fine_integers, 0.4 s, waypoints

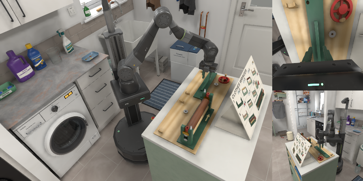R 291 523 89, 0 0 -100, 83 56 0, 35. Base. Camera 1128 -175 937, -74 15 -66, 33 93 -15
29059,52319,8920,-14666,-27738,10,3497,0,0,0

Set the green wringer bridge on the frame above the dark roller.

29254,52374,4406,-14721,-27835,-38,3497,0,-3,0
